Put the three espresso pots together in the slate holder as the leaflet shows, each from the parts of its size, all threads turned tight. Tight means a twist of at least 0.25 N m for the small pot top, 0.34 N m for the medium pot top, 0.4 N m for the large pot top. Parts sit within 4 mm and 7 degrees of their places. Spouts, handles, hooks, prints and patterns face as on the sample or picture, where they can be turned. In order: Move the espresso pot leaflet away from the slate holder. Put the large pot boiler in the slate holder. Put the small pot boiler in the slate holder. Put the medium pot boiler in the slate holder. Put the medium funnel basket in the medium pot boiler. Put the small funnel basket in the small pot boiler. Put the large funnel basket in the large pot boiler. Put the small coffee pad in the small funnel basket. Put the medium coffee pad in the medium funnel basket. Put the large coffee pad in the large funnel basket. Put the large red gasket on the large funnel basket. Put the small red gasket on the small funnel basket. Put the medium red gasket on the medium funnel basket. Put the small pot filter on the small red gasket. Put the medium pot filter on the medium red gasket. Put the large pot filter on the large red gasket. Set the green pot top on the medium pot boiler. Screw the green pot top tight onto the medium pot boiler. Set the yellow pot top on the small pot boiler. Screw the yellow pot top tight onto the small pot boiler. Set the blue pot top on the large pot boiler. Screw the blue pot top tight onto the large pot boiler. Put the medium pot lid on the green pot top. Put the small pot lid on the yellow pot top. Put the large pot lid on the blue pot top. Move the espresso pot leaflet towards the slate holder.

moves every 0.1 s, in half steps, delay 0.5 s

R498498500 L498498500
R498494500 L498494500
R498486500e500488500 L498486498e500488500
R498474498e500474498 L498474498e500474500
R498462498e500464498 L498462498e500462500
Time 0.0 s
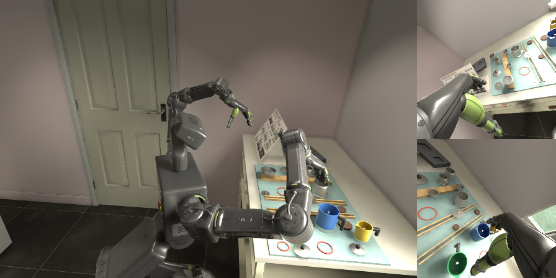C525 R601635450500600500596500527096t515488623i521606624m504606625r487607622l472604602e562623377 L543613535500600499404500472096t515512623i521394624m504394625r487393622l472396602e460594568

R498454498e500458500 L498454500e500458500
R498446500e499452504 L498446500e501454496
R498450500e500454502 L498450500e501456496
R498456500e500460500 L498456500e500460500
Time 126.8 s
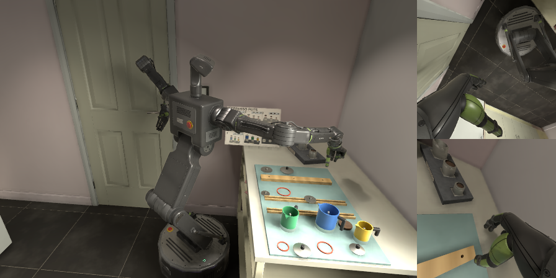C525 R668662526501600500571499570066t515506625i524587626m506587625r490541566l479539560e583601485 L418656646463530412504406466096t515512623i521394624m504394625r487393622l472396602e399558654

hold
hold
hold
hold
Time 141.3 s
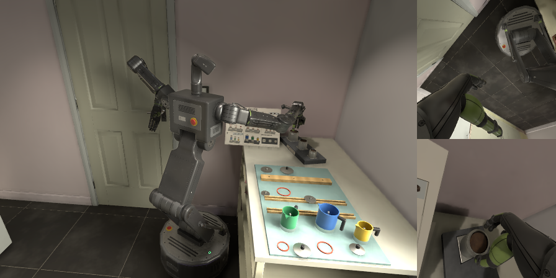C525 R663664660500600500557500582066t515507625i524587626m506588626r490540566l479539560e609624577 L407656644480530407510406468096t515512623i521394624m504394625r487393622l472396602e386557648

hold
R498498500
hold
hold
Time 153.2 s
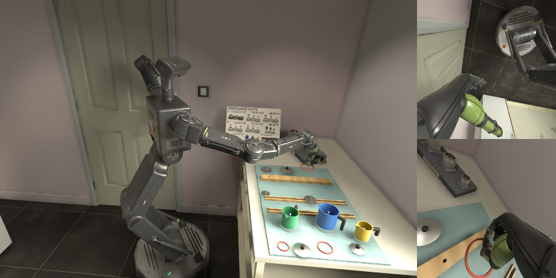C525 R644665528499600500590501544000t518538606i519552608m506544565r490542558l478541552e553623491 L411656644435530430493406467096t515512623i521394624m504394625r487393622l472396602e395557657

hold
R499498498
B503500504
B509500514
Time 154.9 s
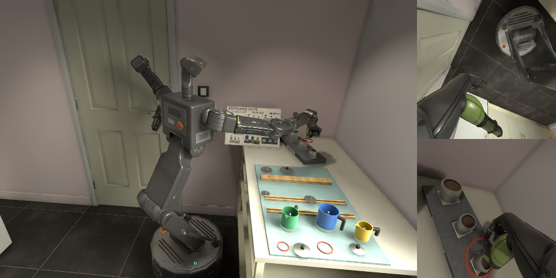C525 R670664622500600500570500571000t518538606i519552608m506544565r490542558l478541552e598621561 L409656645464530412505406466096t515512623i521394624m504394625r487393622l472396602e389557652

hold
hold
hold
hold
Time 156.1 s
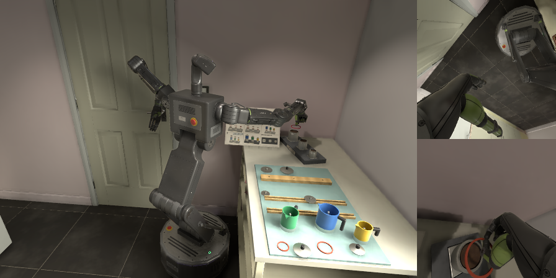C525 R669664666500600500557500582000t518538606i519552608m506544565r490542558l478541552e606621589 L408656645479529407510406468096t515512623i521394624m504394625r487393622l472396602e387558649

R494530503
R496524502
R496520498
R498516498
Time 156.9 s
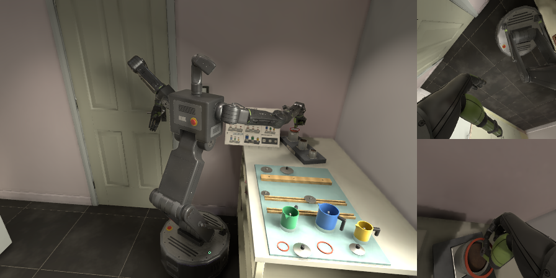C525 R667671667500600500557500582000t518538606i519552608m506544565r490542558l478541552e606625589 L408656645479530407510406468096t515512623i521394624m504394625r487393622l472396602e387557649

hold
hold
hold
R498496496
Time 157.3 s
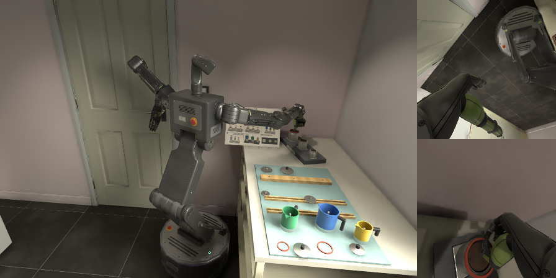C525 R668673667500600500557500582000t518538606i519552608m506544565r490542558l478541552e605625590 L408656645479530407510406468096t515512623i521394624m504394625r487393622l472396602e387557649

hold
hold
hold
hold
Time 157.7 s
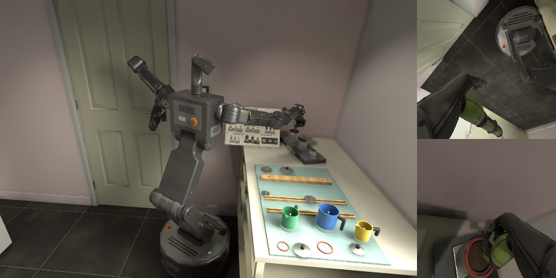C525 R667673667500600500557500582000t518538606i519552608m506544565r490542558l478541552e605625590 L408656645479530407510406468096t515512623i521394624m504394625r487393622l472396602e387557649

R500496502
hold
R498498502
hold
hold
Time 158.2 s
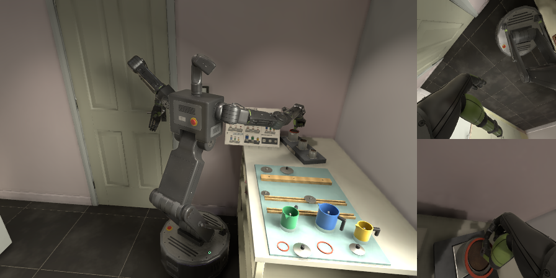C525 R667673667500600500557500582000t518538606i519552608m506544565r490542558l478541552e605625589 L408656645479530407510406468096t515512623i521394624m504394625r487393622l472396602e387557649

hold
R500496498
R502496498
R502496500
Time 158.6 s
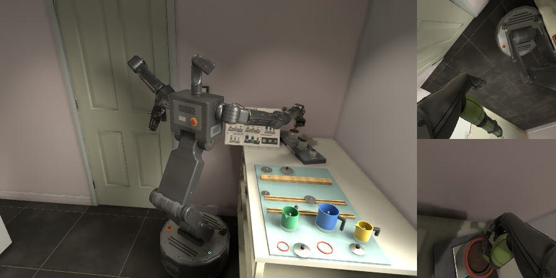C525 R667673667500600500557500582000t518538606i519552608m506544565r490542558l478541552e605625590 L408656645479530407510406468096t515512623i521394624m504394625r487393622l472396602e387557649

R502500500
hold
hold
hold
R498496498
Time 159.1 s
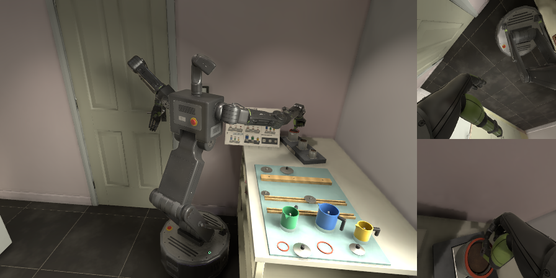C525 R668673667500600500557500582000t518538606i519552608m506544565r490542558l478541552e605625591 L408656645479530407510406468096t515512623i521394624m504394625r487393622l472396602e387557649

R496494498
R496496498
R496500496
hold
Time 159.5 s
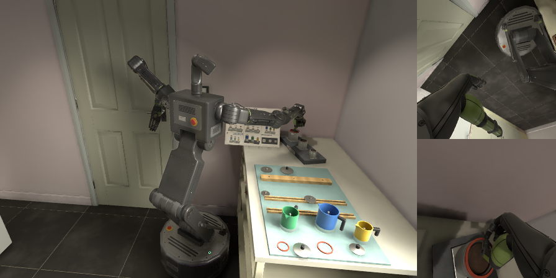C525 R668673668500600500557500582000t518538606i519552608m506544565r490542558l478541552e605624591 L408656645479530407510406468096t515512623i521394624m504394625r487393622l472396602e387557649

hold
hold
Rt500502499i500498499
Rt501500500i500499500
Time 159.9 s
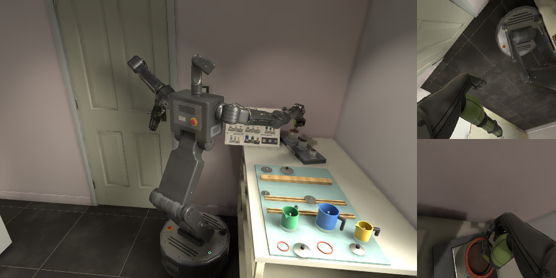C525 R668673668500600500557500582000t518538606i519552608m506544565r490542558l478541552e605625591 L408656645479530407510406468096t515512623i521394624m504394625r487393622l472396602e387557649

Rt500498500i500502500
Rt500495500i500505500
Ri499509500m500499502r500500502l500499502
Rt500498500m500499505r500499504l500498504
Rm500500506l500499503
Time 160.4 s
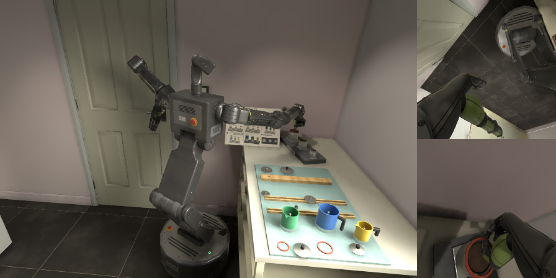C525 R668673667500600500557500582000t518538606i519552608m506544565r490542558l478541552e605625590 L408656645479530407510406468096t515512623i521394624m504394625r487393622l472396602e387557649

Rm500500506r500500504l500500503
R498496500t500499500m500500504r500501503l500500503
R498494500m500500503r500500502l500500502
R498484496r500500502l501500501
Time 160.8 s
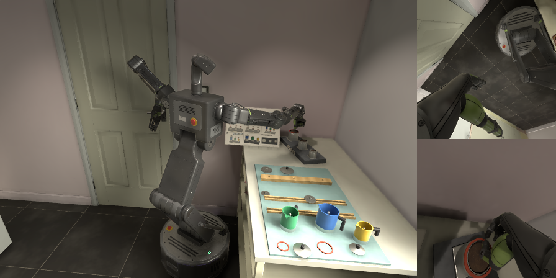C525 R668673667500600500557500582003t518533606i519558608m506544566r490542559l478541553e605625590 L408656645479530407510406468096t515512623i521394624m504394625r487393622l472396602e387557649

R499468494l501500501
R500458482500496500500i500501499r500499501
R498458460500492500500r500499501l500499501
R498468436500488500500
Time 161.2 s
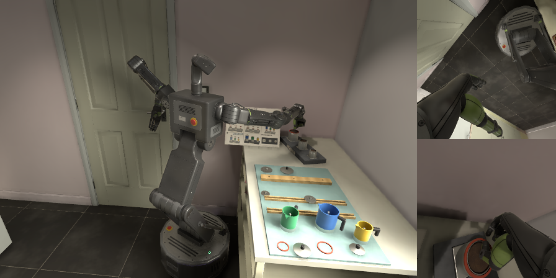C525 R667673668500600500557500582004t518533606i518561608m506543573r490541564l478540558e605625591 L408656645479530407510406468096t515512623i521394624m504394625r487393622l472396602e387557649

R498484413500484500500
R497494401500480500500
R498498397500478500500e509500402
R498498397502478500500
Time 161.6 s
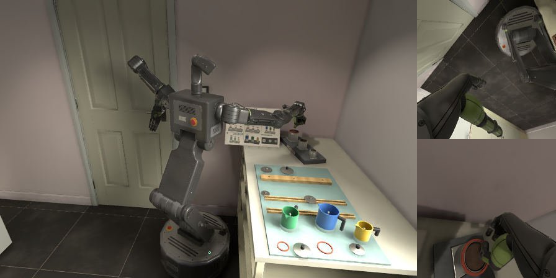C525 R667666665500600500556500583005t518533606i518561608m506544574r490541565l479540559e608623585 L408656645479530407510406468096t515512623i521394624m504394625r487393622l472396602e387557649

R496498397500480502500
R496498397500480502500
R496498399500478500500
R496498397500478500500
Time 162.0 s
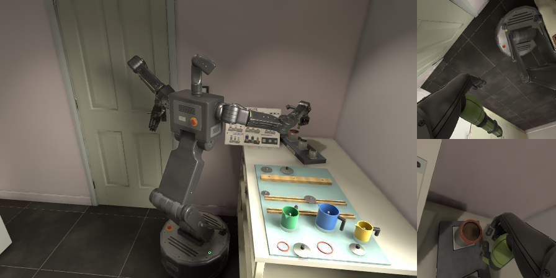C525 R667663646501600500545500589005t518533606i518562607m506544574r490540566l478539559e611625564 L408656645479530407510406468096t515512623i521394624m504394625r487393622l472396602e387557649

R496498397500480502500
R498498397500480502500
R498500399500480500500
R496500399500480500500
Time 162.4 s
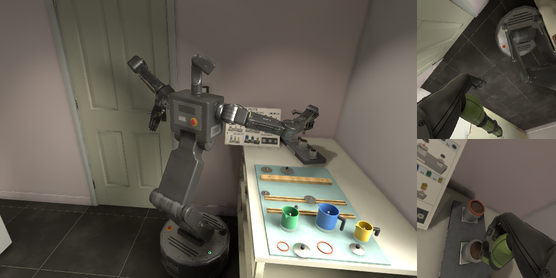C525 R666663624501600500530500595005t518533606i518562607m506544574r490540566l478539559e609623545 L408656645479530407510406468096t515512623i521394624m504394625r487393622l472396602e387558649

R496498399498478500500
R497498403498480500500
R497500407500482502500
R497500423500484502500
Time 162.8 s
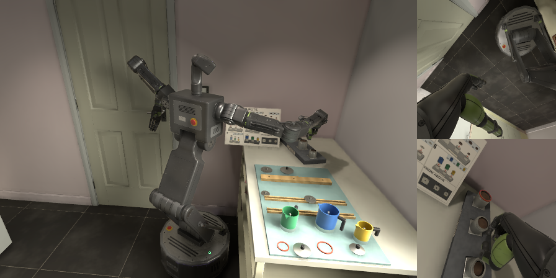C525 R666663601500600500514500599005t518533606i518562607m506544574r490540566l478539559e606618530 L408656645479530407510406468096t515512623i521394624m504394625r487393622l472396602e387558649

R497498445500488500500
R497498470498492500500
hold
R498498502
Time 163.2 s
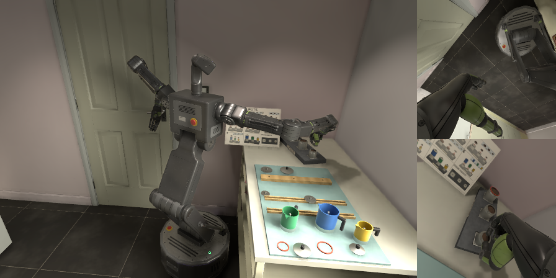C525 R665663579501600500499500600005t518533606i518562607m506544574r490540566l478539559e602610522 L408656645479530407510406468096t515512623i521394624m504394625r487393622l472396602e387558649

hold
hold
hold
hold
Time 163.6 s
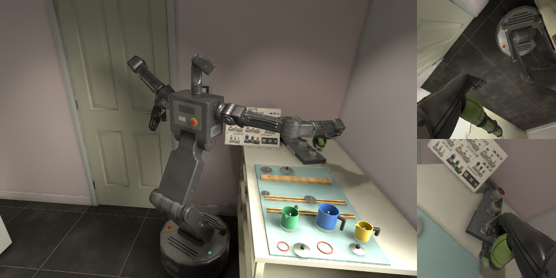C525 R665663568500600500491500600005t518533606i518562607m506544574r490540566l478539559e601609520 L408656644479530407510406468096t515512623i521394624m504394625r487393622l472396602e387558649

R498498504
hold
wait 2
B498500497
B494499489
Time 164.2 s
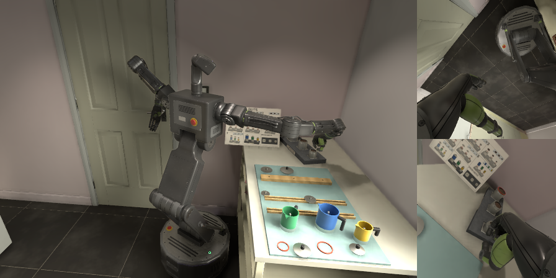C525 R665663569500600500491500600005t518533606i518562607m506544574r490540566l478539559e601609520 L408656645479530407510406468096t515512623i521394624m504394625r487393622l472396602e387558649

R498498500 B487497477
B479496464
B473495453
B468494444
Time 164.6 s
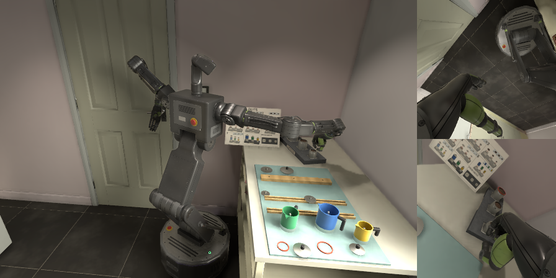C525 R665663568500600500491500600005t518533606i518562607m506544574r490540566l478539559e601609520 L408656645479530407510406468096t515512623i521394624m504394625r487393622l472396602e387558649

B463493436
B459493430
B458494427
B457494425
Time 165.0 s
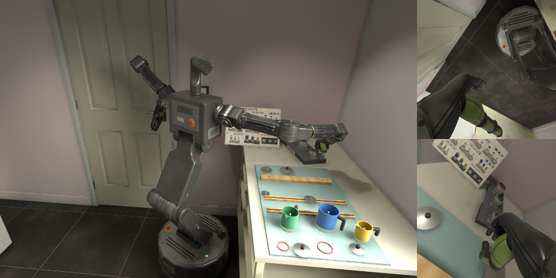C525 R659664542500600499502501600005t518533606i518562607m506544574r490540566l478539559e590608500 L411656645470530409507406467096t515512623i521394624m504394625r487393622l472396602e390557651

B457493425
B458493427
B461494432
B465494439
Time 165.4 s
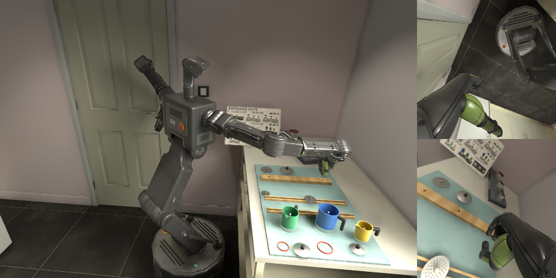C525 R638664490500600500522500597005t518533606i518562607m506544574r490540566l478539559e562609464 L417656642451530418500406466096t515512623i521394624m504394625r487393622l472396602e398558653

B470495448
B476496457
B482497468
B489497480
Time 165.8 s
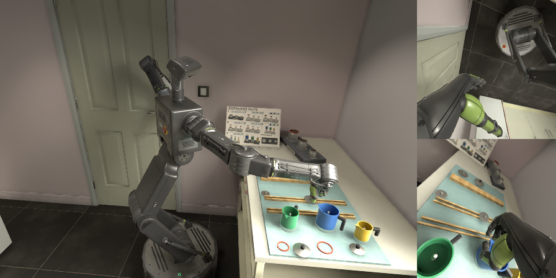C525 R604663442500600500544500590005t518533606i518562607m506544574r490540566l478539559e524609433 L422656639434530431492406467096t515512623i521394624m504394625r487393622l472396602e406558654

B495499492
hold
hold
hold
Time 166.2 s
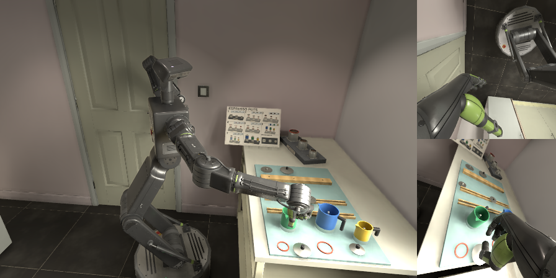C525 R578663417500600500556500583005t518533606i518562607m506544574r490540566l478539559e498609419 L425656637426530440488406468096t515512623i521394624m504394625r487393622l472396602e412558654

hold
hold
R498512501
R498528501
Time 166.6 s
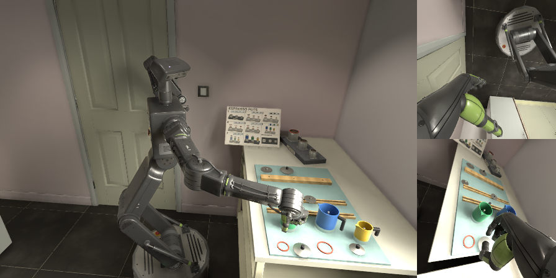C525 R576663415500600500557500582005t518533606i518562607m506544574r490540566l478539559e496609417 L425656637425530441487406469096t515512623i521394624m504394625r487393622l472396602e412558653

R497548499
R496564498
R497570499500502500500
R497566499
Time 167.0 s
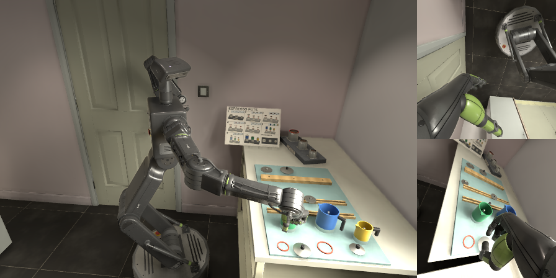C525 R575665414500600500557500582005t518533606i518562607m506544574r490540566l478539559e496609417 L425656636425530441487406468096t515512623i521394624m504394625r487393622l472396602e412558653

R496550498
R497532499
R498514501
hold
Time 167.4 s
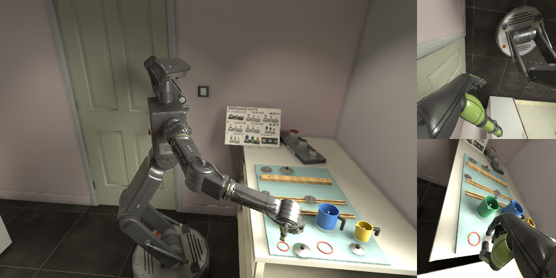C525 R575678414500600500557500582005t518533606i518562607m506544574r490540566l478539559e497613418 L425656636425530441487406468096t515512623i521394624m504394625r487393622l472396602e412558653

hold
hold
hold
R501510502
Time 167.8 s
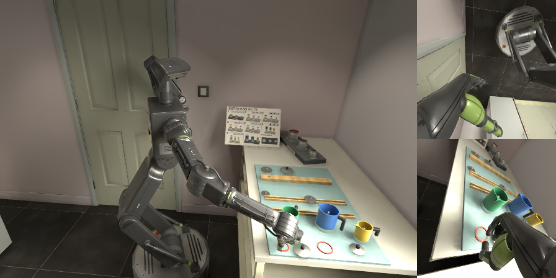C525 R574686413500600500557500582005t518533606i518562607m506544574r490540566l478539559e498617419 L425656636425530441487406468096t515512623i521394624m504394625r487393622l472396602e412558653

R501520502
R501524502
R499522503
R499520503
R501518502
R501510502
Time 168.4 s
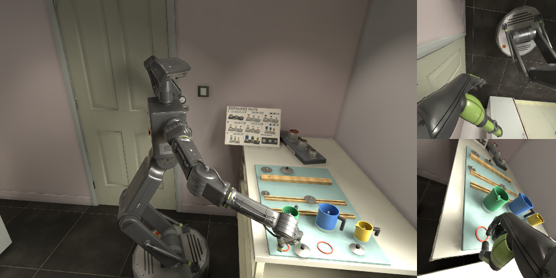C525 R574688413500600500557500582005t518533606i518562607m506544574r490540566l478539559e499618419 L425656636425530441487406469096t515512623i521394624m504394625r487393622l472396602e412558653

hold
hold
Rt500505500i500496500
R498498501
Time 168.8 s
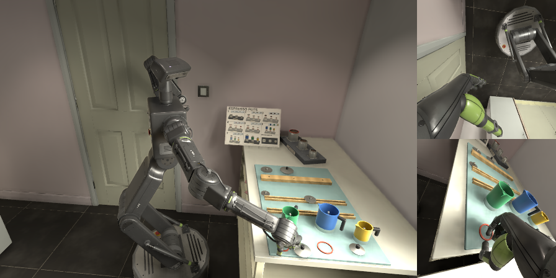C525 R574693413500600500557500582005t518533606i518562607m506544574r490540566l478539559e500621421 L425656636425530441487406469096t515512623i521394624m504394625r487393622l472396602e412558653

Ri500496500
Ri500496500
Ri501496500
Rt500496500i501495500
Ri501495500
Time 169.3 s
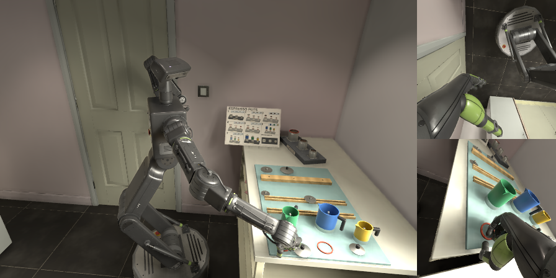C525 R575694413500600500557500582002t518535606i518560607m506544574r490540566l478539559e500622421 L425656636425530441487406469096t515512623i521394624m504394625r487393622l472396602e412558653

Rt500500499i500499499
Rt500505498i500498498m500500497r500500498l501500498
Rt500506498r500500497
R499496503m500500497r500500497l501501497
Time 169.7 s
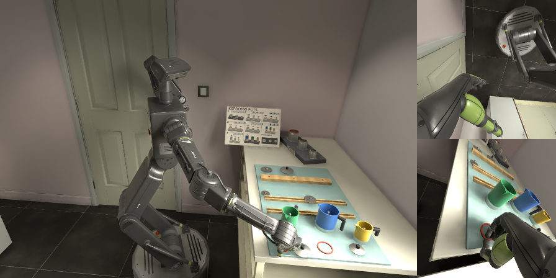C525 R575694413500600500557500582000t518538606i519555608m507544574r490540566l478539559e500622421 L425656636425530441487406469096t515512623i521394624m504394625r487393622l472396602e412558653

R499492503m500500497r500500497
R500488500m500500497r500500497l500500498
R500484500i501497499m500500497r500500497l500500498
R499480503m500500497r500500497l500500498
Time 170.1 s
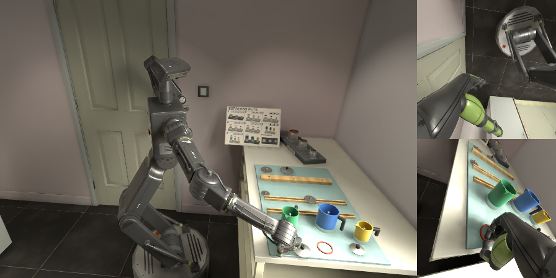C525 R575694413500600500557500582000t518537605i519552607m507544572r490540565l479539558e500622421 L425656636425530441487406469096t515512623i521394624m504394625r487393622l472396602e412558653

R499478503
R499478503m500500497r500501498l500501498
R499478503
R498484501
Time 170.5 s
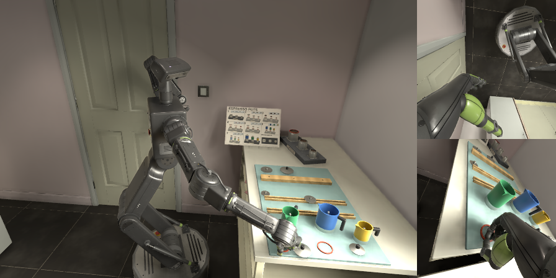C525 R575692413500600500557500582000t517538606i519553607m507544569r490540561l479540555e500621420 L425656636425530441487406469096t515512623i521394624m504394625r487393622l472396602e412558653

R500492500i500497498m500501500r499502499
R501496502
hold
hold
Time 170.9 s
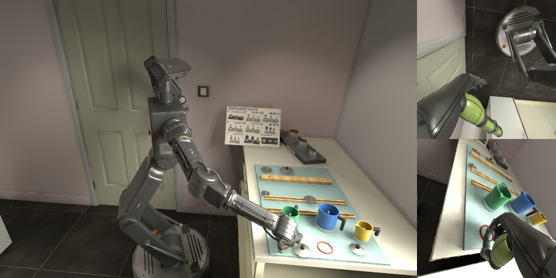C525 R574688413500600500557500582000t518538606i520552607m507544565r490541558l479540553e499618419 L425656636425530441487406469096t515512623i521394624m504394625r487393622l472396602e412558653

R502482506500502500500
R508462512
R514438517500504500500
R517426522500506500500
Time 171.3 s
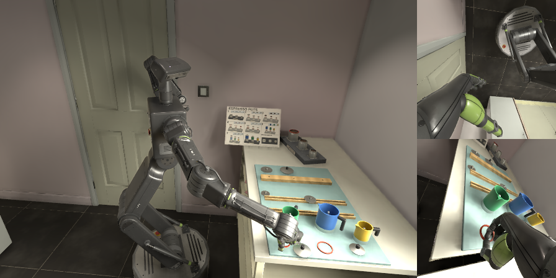C525 R575687413500600500557500582000t517538606i519552607m507545565r490542557l478541552e499617419 L425656636425530441487406469096t515512623i521394624m504394625r487393622l472396602e412558653

R516434523500506500500
R518452527500508500500
R531472539500512500500
R546486554502516499500
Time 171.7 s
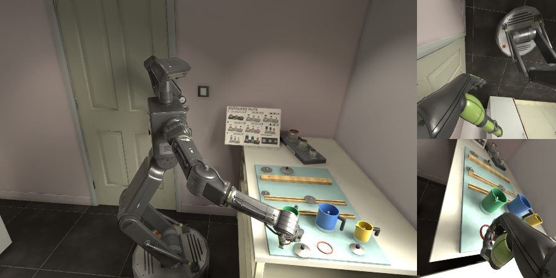C525 R576682415500600500558500581000t517538606i519552607m507545565r490542557l478541552e498614418 L425656636425530441487406468096t515512623i521394624m504394625r487393622l472396602e412558653

R558492567502520499500
R564494577500522500500
R567492581500524500500
R565492582500524500500
